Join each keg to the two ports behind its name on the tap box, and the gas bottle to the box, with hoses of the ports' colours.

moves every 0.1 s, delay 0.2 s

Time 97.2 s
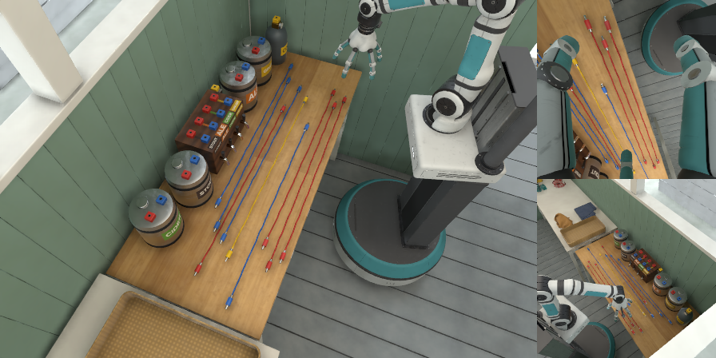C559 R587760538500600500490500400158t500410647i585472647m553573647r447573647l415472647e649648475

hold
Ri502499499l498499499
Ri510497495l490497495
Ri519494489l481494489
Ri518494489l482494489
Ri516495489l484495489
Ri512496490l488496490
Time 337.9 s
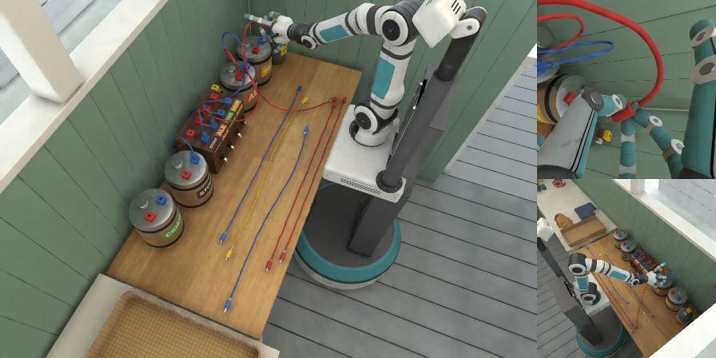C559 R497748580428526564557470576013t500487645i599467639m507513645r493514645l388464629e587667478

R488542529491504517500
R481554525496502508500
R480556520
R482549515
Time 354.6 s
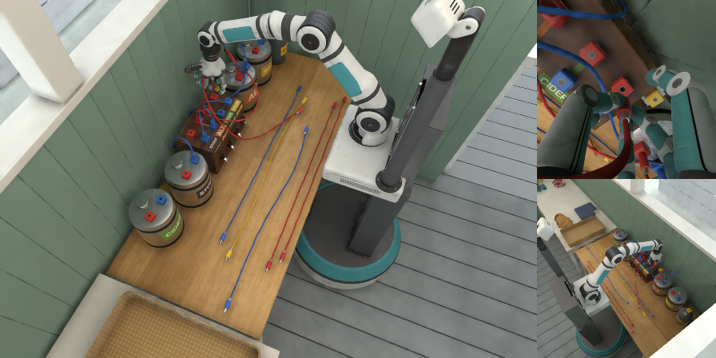C559 R443787536492600502542502591009t500482645i547485651m506508646r494508646l457486650e537691496

R500514499
R501512500
R502509500
R501506500
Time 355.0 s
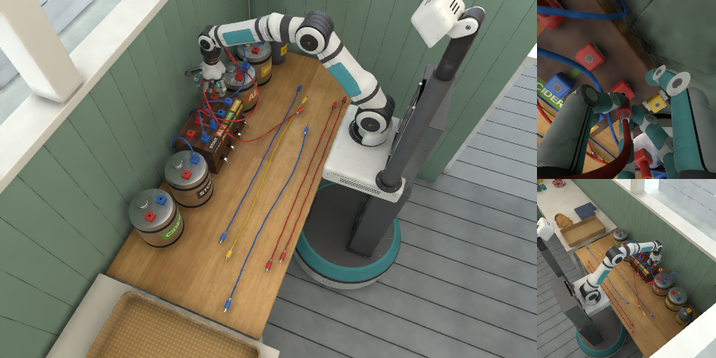C559 R442792536491600502542502591009t500482645i547485651m506508646r494508646l457486650e535693496

R501504500
R501504500
hold
R501503499
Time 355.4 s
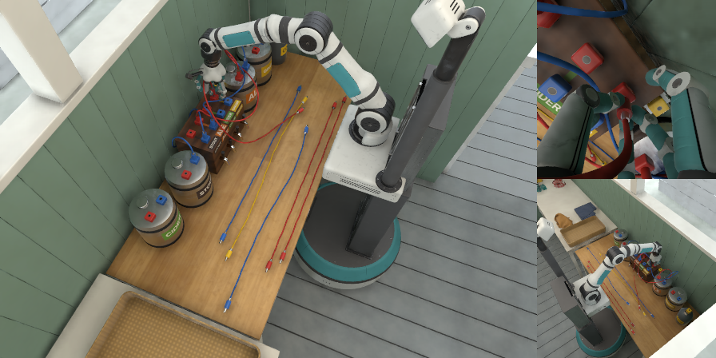C559 R442794536491600502542502591009t500483645i547485651m506508646r494508646l457486650e535693496

hold
hold
R501508500
R501515500
R502519499
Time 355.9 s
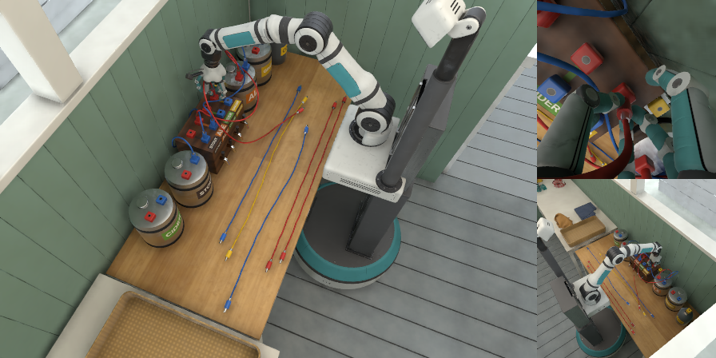C559 R442794536491600502542502591009t500483645i547485651m506508646r494508646l457486650e535693496

R502520499
R501521499
R501519499
R501511499i492502497l506502497
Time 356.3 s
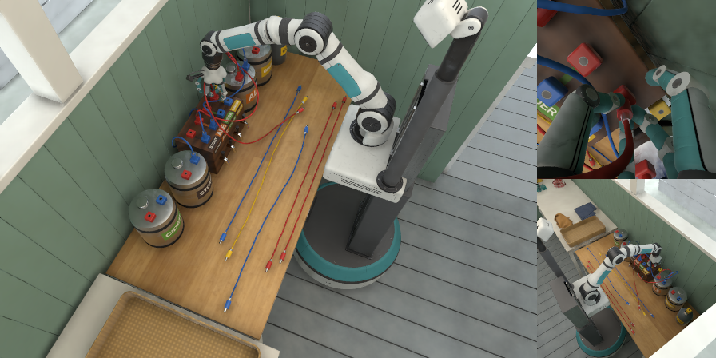C559 R443797536490599502542502591009t500483644i547485651m506508646r494508645l457486650e534694497

R501507500
R501503500i492502497
R501499500i495502497
Ri497501498
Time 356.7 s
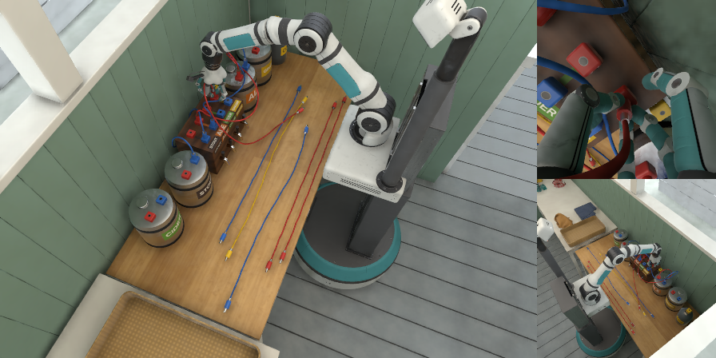C559 R443797536491600502542502591009t500483645i540487648m506508646r494508645l462488647e534694497

R501499499
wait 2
Rt500503495i498501500m502503499r497504499l502501499
Rt500487496m506508501r494508501
Rr494508500
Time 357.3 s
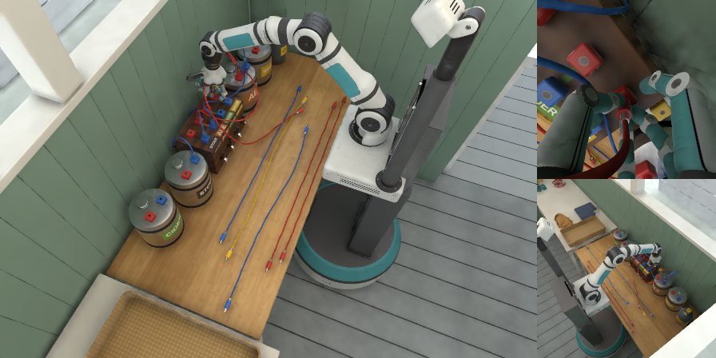C559 R443797536491600502542502591009t500483645i537488646m506508646r494508646l463488647e534694497

Rt500487495m506508500r494508500
Rt500487502m506508499r494508499l501500500
R501499501t500492505m506508499r494508499
Rt500496507m507510500r492511501
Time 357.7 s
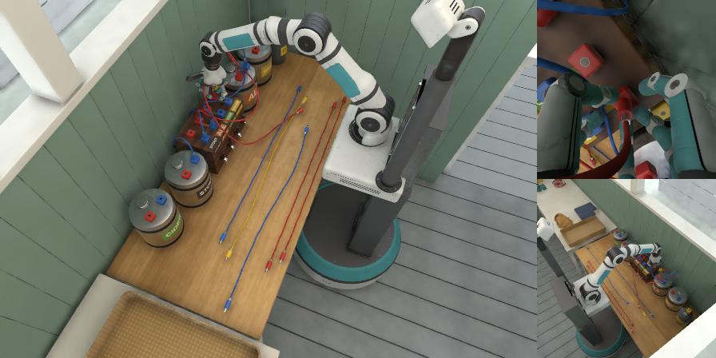C559 R443797536491600502542502591031t500470639i535489646m512516646r488517645l464489646e534694497

Rm507510501r493509502
hold
Rt500500501
Rm501502501
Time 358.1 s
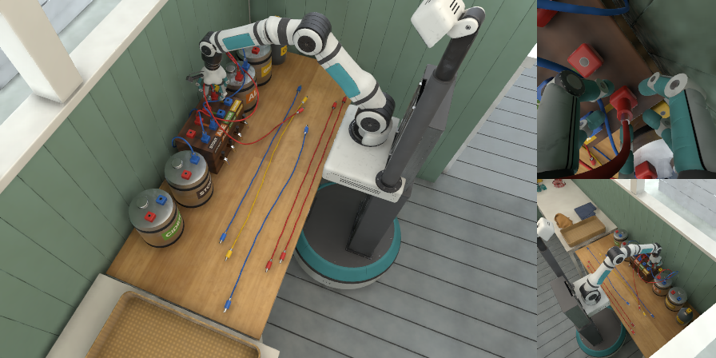C559 R442797536491600502542502591053t500464646i535489646m519527646r480528646l465489646e534694497

hold
R501497500
R501485500
R501471500
R501458501
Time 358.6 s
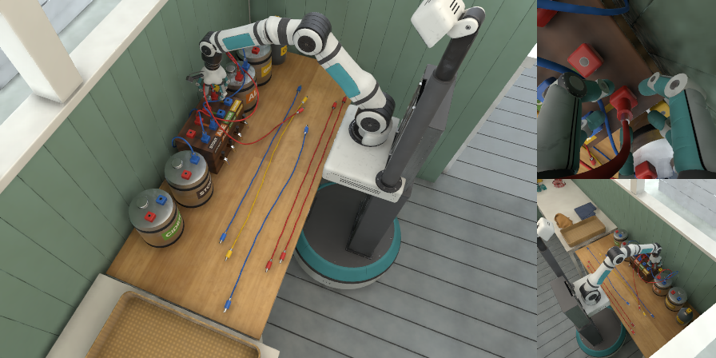C559 R442797536491600502542502591057t500463647i535489646m521530647r478529646l465489646e534694497

R502452500
R501451501
R501456500
R501473500
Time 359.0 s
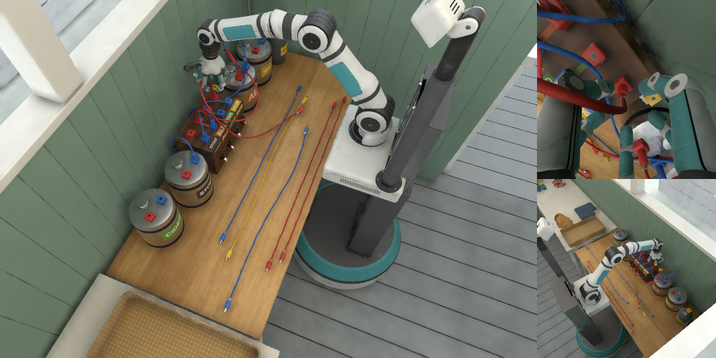C559 R443778536491600502542502591057t500464647i535489646m521530647r478529646l465489646e539689495

R501490500
R502499501
hold
hold
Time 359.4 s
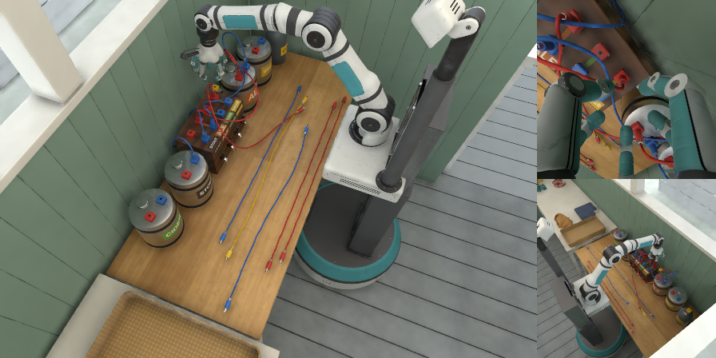C559 R442769536491600502542502591057t500463647i535489646m521530647r478529646l465489646e540688494

hold
R503491500
R508484500501498500500
R525483501502495500500
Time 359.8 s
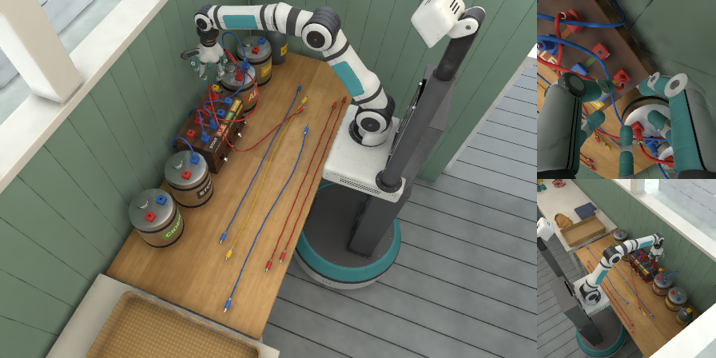C559 R443768536491600502542502591057t500463647i535489646m521530647r478529646l465489646e540688494

R544487501502492500500
R561489502502490501500
R571491501503488500500
R576494501503487499500
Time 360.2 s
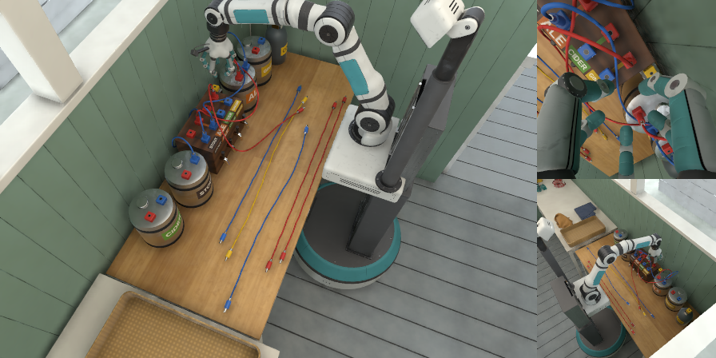C559 R459762536490599504532500595057t500463647i535489646m521530647r478529646l465489646e555677490

R576498502503487499500
R576502503502487498500
R575506504502487497500
R574513506502487497500
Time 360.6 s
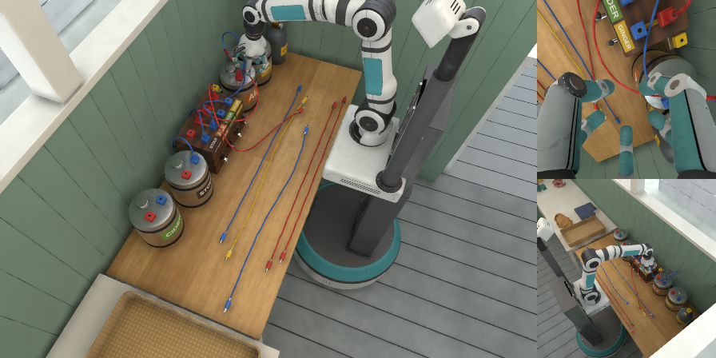C559 R491762536489599506514495599057t500463647i535489646m521530647r478529646l465489646e579668480

R572520507502486497500
R568530510502485496500
R562539513502484496500
R551550516501481495500
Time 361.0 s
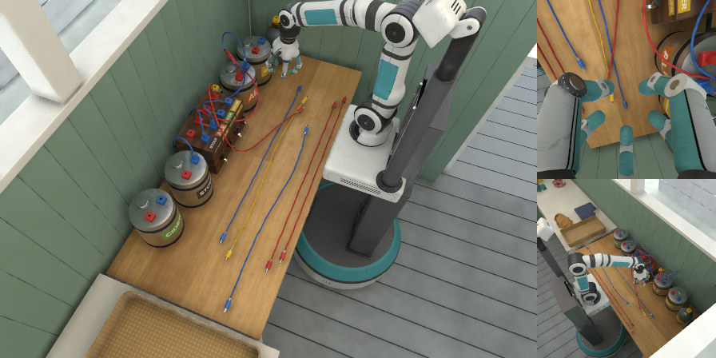C559 R517768538491599507496492600057t500463647i535489646m521530647r478529646l465489646e591667472

R539559519500479495500
R525566524499476495500
R513568526498473495500
R504566525498474495500
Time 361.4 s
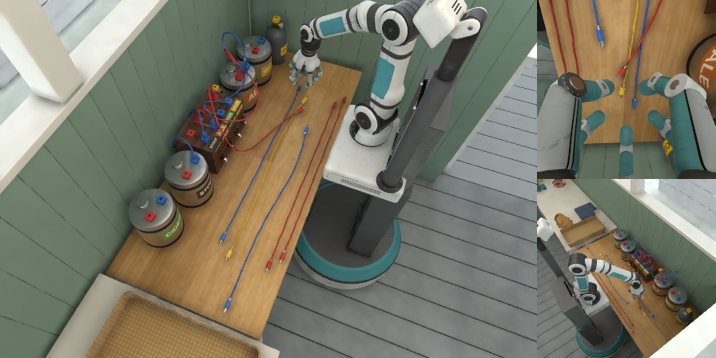C559 R537790545495600506467493594057t500463647i535489646m521530647r478529646l465489646e591667473

R499561521498479496500
R498549513499488498500
R499535505
R500518500
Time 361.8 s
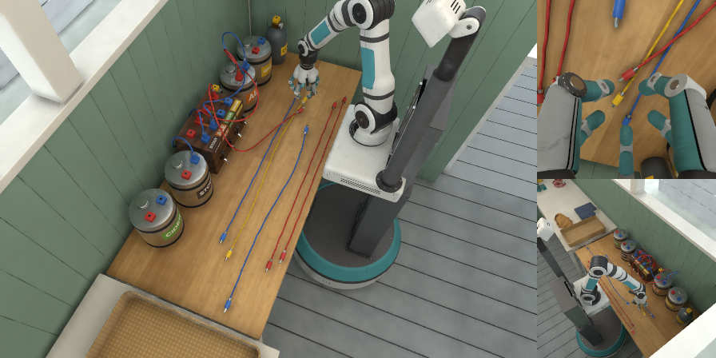C559 R539819554500600501437499578057t500463647i535489646m521530647r478529646l465489646e573675502

R500506499
hold
hold
hold
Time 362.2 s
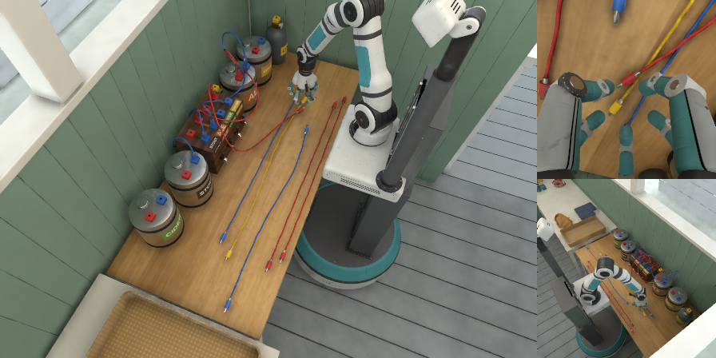C559 R539824554500600501437499577057t500463647i535489646m521530647r478529646l465489646e570677505

hold
R498514498502501497500t500504500i564479493m498497500r502498500l436479493
R495529496503503494500t500508500i578475483m496494500r504495500l422475483
R494536496503503494500t500510500m494491500r506492500
R495533497503502496500t500508500m493491500r507491500
R498528498502501498500t500506500m496495500r503496500
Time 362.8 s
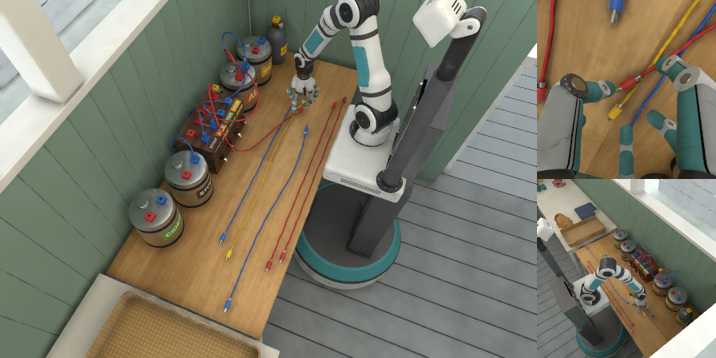C559 R538832553505600504439500579049t500469647i595469643m519526647r481527647l405469643e563682511

R501522498t500504500i503499497m497496500r503496500
R504512496t500508496i500499500m496494496r504495497l500499500
R505504494t500501500i500499499m499498500r501499500l500500499
R506500493i501499499r501499500
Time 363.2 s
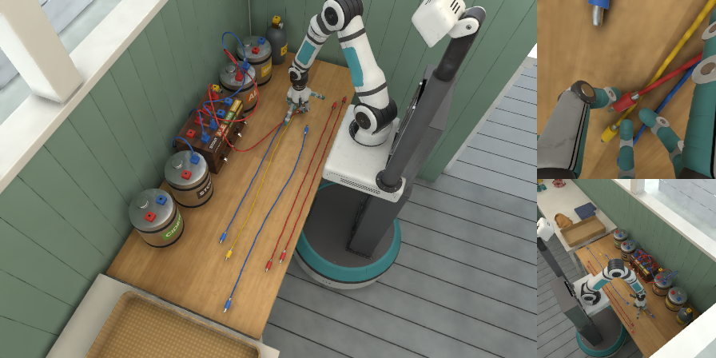C559 R537842553508599506440500580033t500476647i612464630m514520647r485521647l388464630e558687516

R506500493l499500499
R504503495i501500499m501501501
R502506498
R502506498m502500500
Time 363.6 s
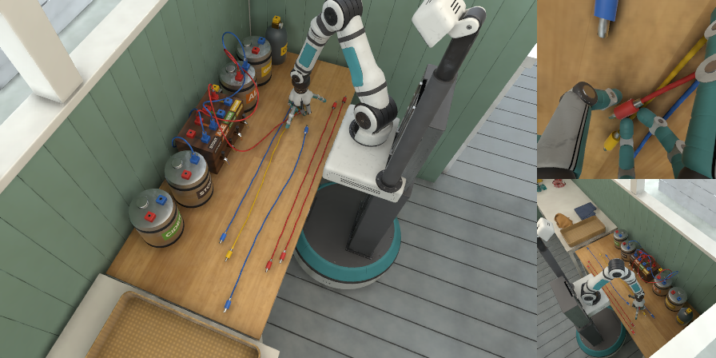C559 R539843550508600506440500580029t500477647i613463629m512519647r487519646l388464629e558687516

hold
Rm504501502
hold
Rm504501503
